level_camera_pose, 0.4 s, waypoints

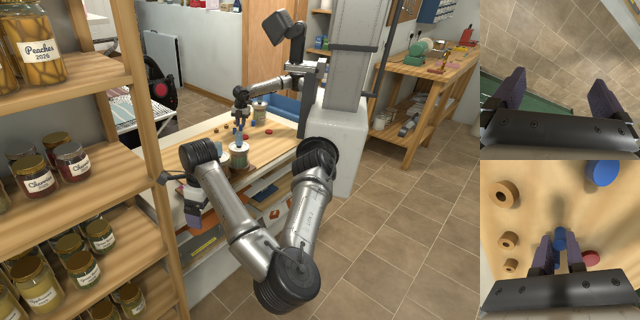R 6 703 1413, 0 100 0, 95 0 -30, 20. L -96 533 557, 0 100 0, 32 0 95, 94. Base. Camera 756, 0 56 83, 100 0 0
R502676603500600500595500470020 L476633389500600500532500595094 B500500500

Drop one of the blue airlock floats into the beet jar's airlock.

R500669599500600500595500470008
